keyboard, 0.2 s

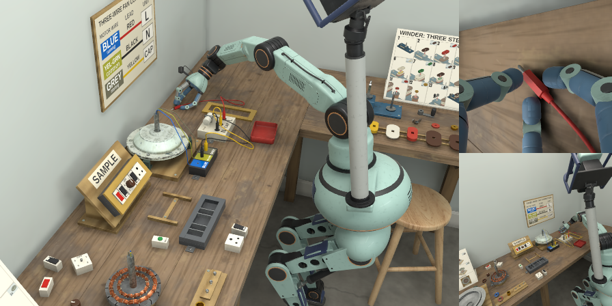R -167 1098 1924, -61 64 -47, 50 77 39, 23, tips 0 -21 146, 18 6 145, -17 6 145. Base. Camera 1894, 2 57 82, 100 -3 0

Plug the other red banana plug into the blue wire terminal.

> f2 x7 thumb 0 5 0 index -5 -3 -1 middle 4 -3 -1
